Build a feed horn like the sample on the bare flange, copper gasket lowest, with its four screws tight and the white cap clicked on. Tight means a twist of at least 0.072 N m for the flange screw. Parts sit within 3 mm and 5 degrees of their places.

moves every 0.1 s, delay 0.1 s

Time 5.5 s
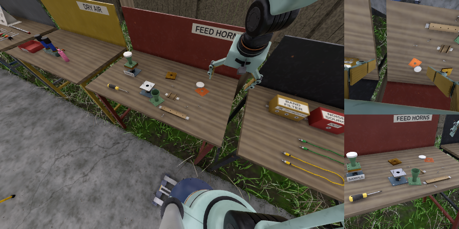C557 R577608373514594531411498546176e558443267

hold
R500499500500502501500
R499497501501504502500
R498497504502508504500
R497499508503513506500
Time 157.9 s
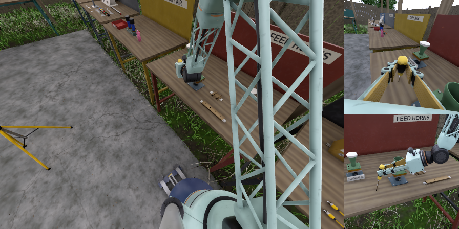C557 R517638460486544589599500515031e535493343

R500501500484500498500
R500502501484500498500
R500502501484500497500
R500502501484500497500
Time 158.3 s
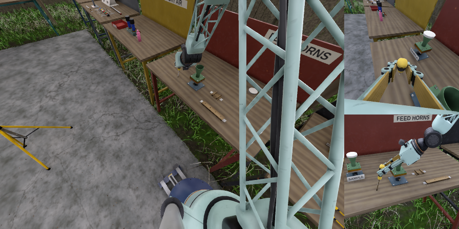C557 R517638461489568573599500515031e536484335

R499502501485500498500
R499501502484500498500
R500501502483500498500
R500501503484500497500
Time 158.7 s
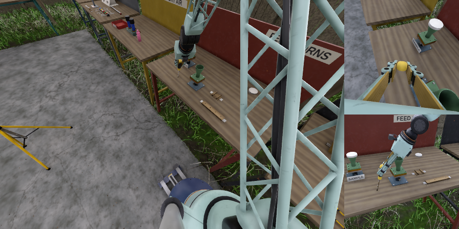C557 R516637461492585552599500515031e536482333

R500502503484500497500
R500501502485500497500
R500501502488500498500
R499501501492500499500
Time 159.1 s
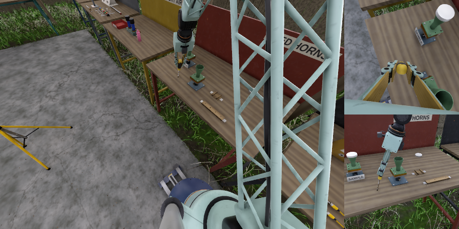C557 R517637461495595531599500516031e535489339

hold
R500501501499500500500
hold
hold
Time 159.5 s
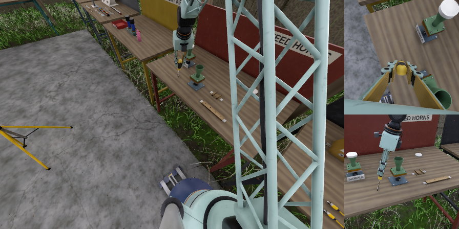C557 R516637462496597526599500515030e535492342

R501497500500497499500
R502493499499493498500
R505485498498487497500
R508479496498481496500
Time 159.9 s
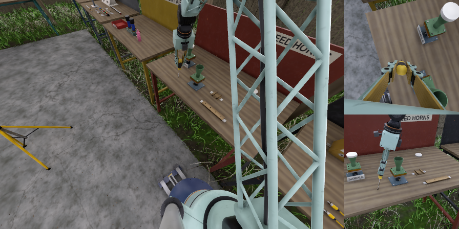C557 R517635461496597524597498523030e535491341

R513472492497475495500
R518468490496469494500
R522468488495467494500
R524470486494467495500
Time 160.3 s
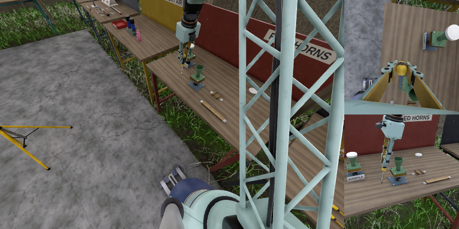C557 R523623457495598518579492561030e539487338

R527475485493466496500
R529480485493467497500
R527486487493471498500
R523490489494476498500
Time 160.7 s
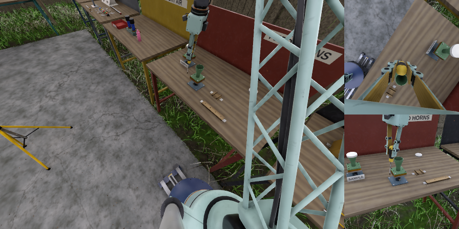C557 R535613451494600507540496592030e546484336

R516496492496483498500
R511500495497490499500
R506501498498495499500
hold
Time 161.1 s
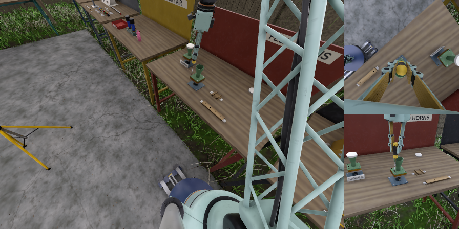C557 R541611448494600500518501598030e550485337

hold
hold
hold
hold
R500502500
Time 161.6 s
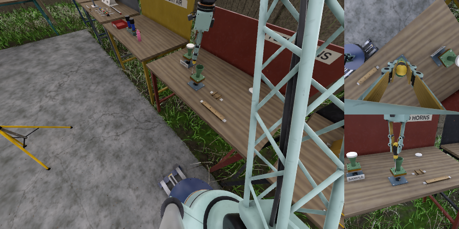C557 R542611448495600500517501598030e550485337

R500504500
R500505500
R500505500
R500506500
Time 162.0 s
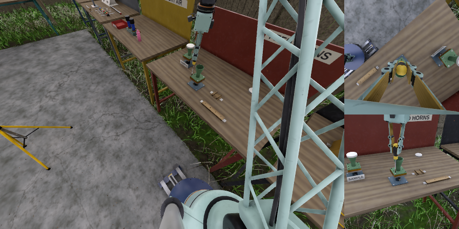C557 R542613448495600500517501598030e550486338

R500499500
hold
hold
hold
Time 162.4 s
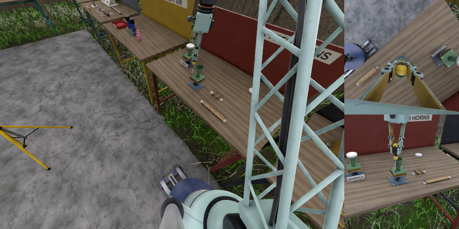C557 R542613448495600500518501598030e550486338

hold
R500502501500512500500
R501505501500521500500
R501504500500515500500
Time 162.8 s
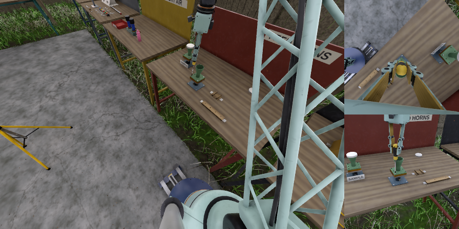C557 R542614448495600500529501596030e550486338

hold
hold
hold
R500502501500508500500
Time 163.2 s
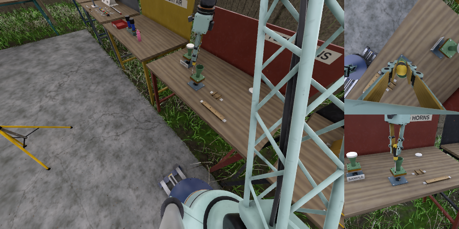C557 R542614448495600501537501593030e550486338

R500503501500518500500
R500503500500528500500
R500503500500536499500
R500503500500539500500
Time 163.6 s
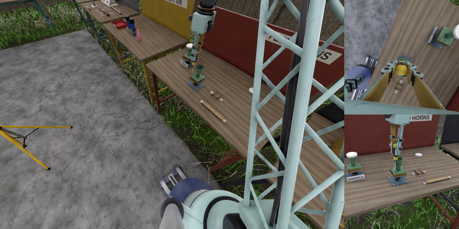C557 R542614448495600503565501576030e550485337

R501503500500538500500
R501502500500537500500
R501502500500538500500
R501502500500538500500
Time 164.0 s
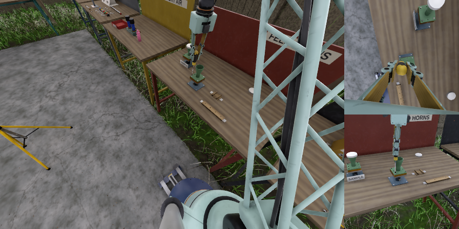C557 R542614448498600505596501527030e549484336

R501502500500539501500
R501502500500539501500
R500502499500539501500
R500502499500538500500
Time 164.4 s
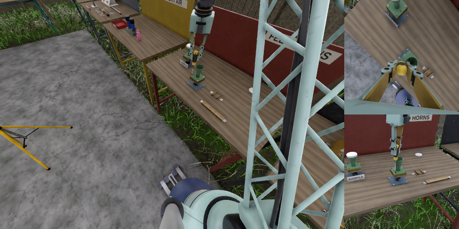C557 R542614448501600505595501470030e548483335

R500502499500536501500
R500502500500528501500
R500502500500519501500
R500500500500496500500
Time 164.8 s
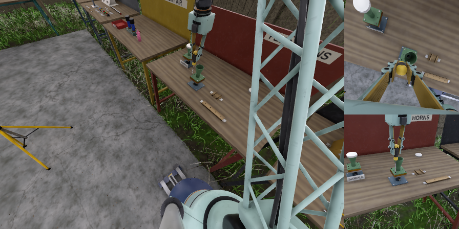C557 R542614448503600505572501431030e546484335

hold
hold
hold
hold
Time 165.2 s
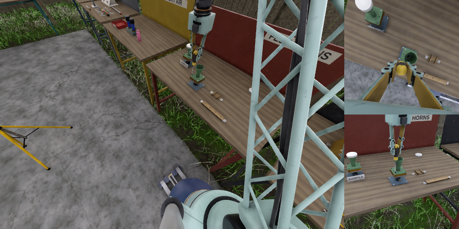C557 R543614448503600505576501435030e547483335

R499500500500511500500
R499501499500521500500
R499501500500516500500
hold
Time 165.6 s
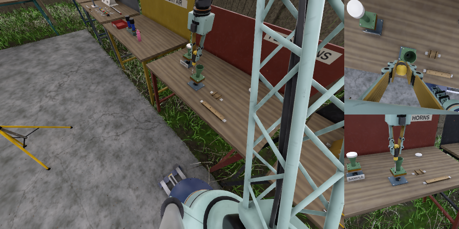C557 R542614448504600504564501423030e546484335

R500501500
hold
R500500500
R500496500500500500500
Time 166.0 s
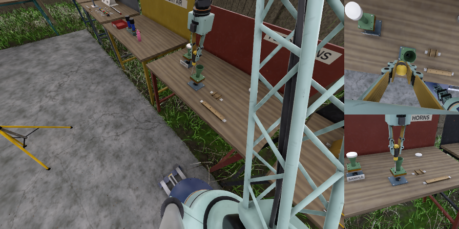C557 R542614448504600504562501422030e546484336

R500492500500499500500
R500491500500495500500
R500496500500490500500
R500500501500488500500
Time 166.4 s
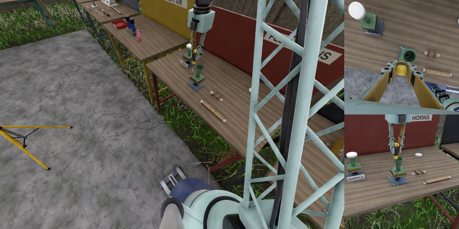C557 R542612448504600504567501425030e546483335

R499500500499486500500
R499500497499477500500
R498500494500467500500
R499498490500462501500
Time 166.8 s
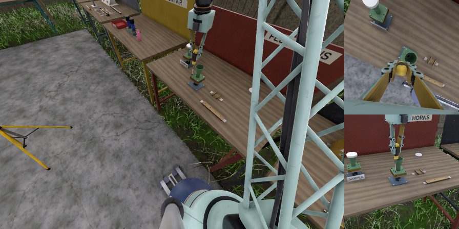C557 R542612447503600504586500449030e546483334

R499498487500462501500
R502499486499462500500
R504499484499462500500
R507500484499463500500
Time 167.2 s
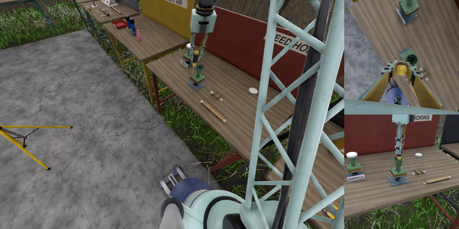C557 R542611441500600505600500505030e548478330

R510499486499464500500
R513499488499464500500
R513501492499463500500
R513501494499463500500
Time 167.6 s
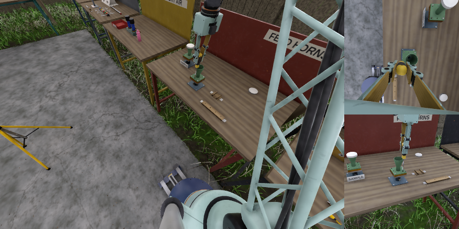C557 R547612435497600504582500558030e551475326

R512501496500463500500
R510501498500462500500
R507501499500466499500
R504500500499474499500
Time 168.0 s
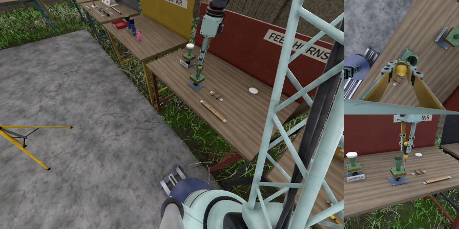C557 R551612434495600502537500593030e554475327

R502500500500484499500
R501500501500493500500
hold
R501500500500500500500
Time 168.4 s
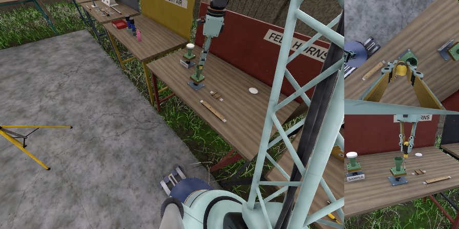C557 R552612434495600500518501598030e555476328

hold
hold
hold
R500501499
R500503499
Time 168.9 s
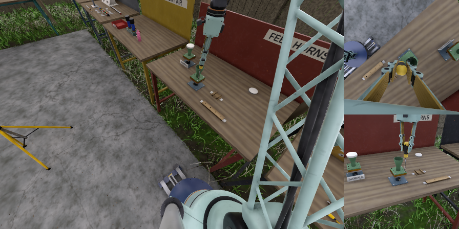C557 R552612434495600500518501598030e555476328

R500505500
R500506500
R500505500500503500500
R500503500500510500500
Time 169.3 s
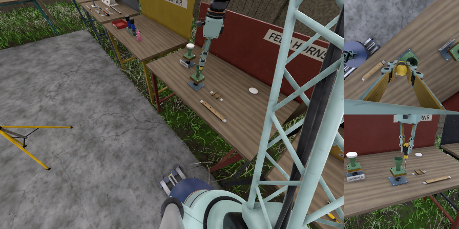C557 R552614434495600500518501598030e555477328

R500504500500520500500
R500504500500531500500
R500503500500537500500
R500503500500539500500
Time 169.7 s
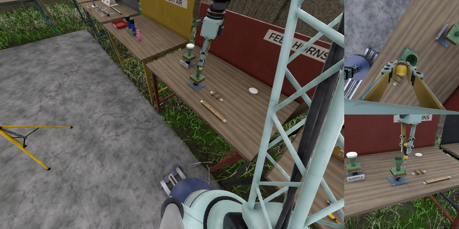C557 R552614434496600502552500586030e555476328

R500503500500539500500
R500503500500538500500
R501503500500538501500
R501504500500539501500
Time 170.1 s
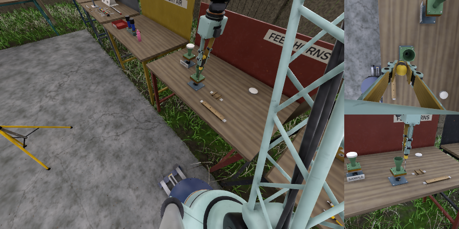C557 R553614434498600505590500543030e554474326

R500504500500539500500
R499503500499538500500
R500502500499538500500
R500502500500538501500
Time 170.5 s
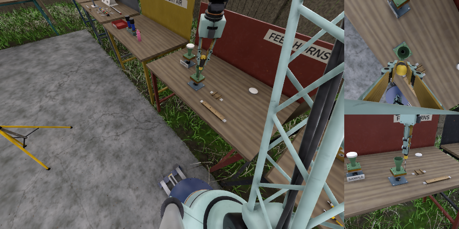C557 R553614434501600505599500486030e553474325

R500502500500539501500
R500502500500539501500
R500502500500537501500
R500502499501528501500
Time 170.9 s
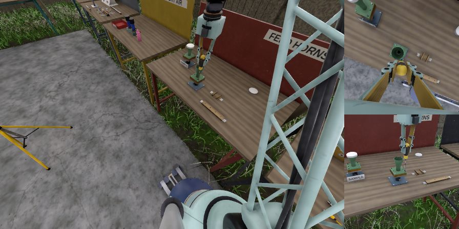C557 R553614434503600504575500434030e552475326

R500502500500519501500
R500502500500515501500
R500500500500494500500
hold
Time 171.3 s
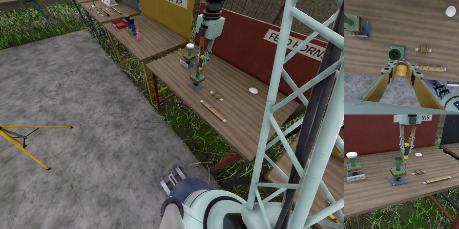C557 R553614434504600503558500418030e552475327

hold
R500500500500501500500
hold
R500500500500506500500
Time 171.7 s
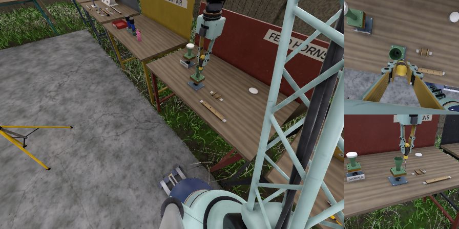C557 R553614434504600504564500423030e552475326

R499501501500517500500
R499501501500519500500
R499501501500510500500
hold
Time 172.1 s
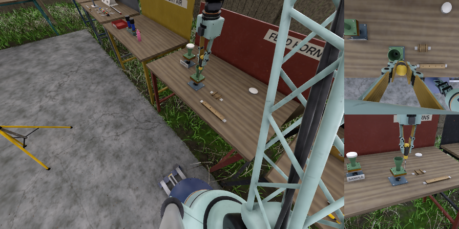C557 R553614434505600502548500412030e551475327

hold
hold
R500501500500510500500
R500502500501517500500
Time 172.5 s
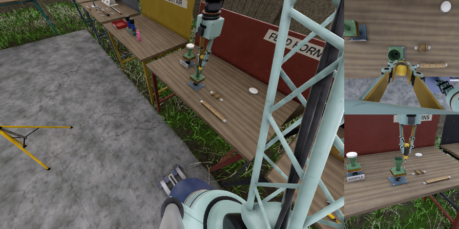C557 R553614434505600503547500412030e551475327

R500502500501513500500
hold
hold
R500496501500501500500
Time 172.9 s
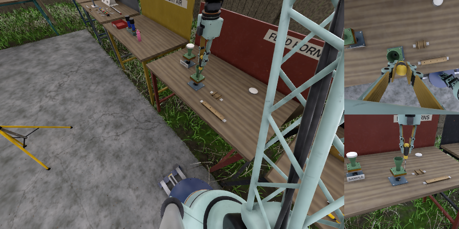C557 R553614434506600502534500406030e551476327

R500492501500499500500
R500491500500495500500
R499494499501491500500
R500500500500489501500
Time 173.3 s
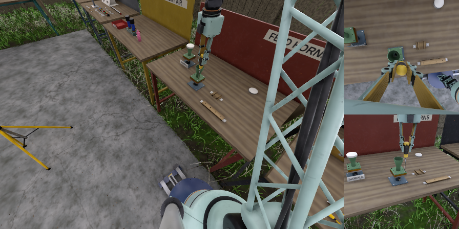C557 R553612434505600502539500408030e551475327

R501500500500486501500
R504499500500477501500
R506499499500468500500
R508499499500464500500
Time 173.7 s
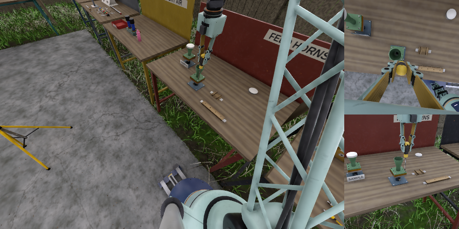C557 R554612434503600504564501423030e552474326

R509499499500464500500
R511499500500464500500
R512499502499464500500
R513500504499464500500
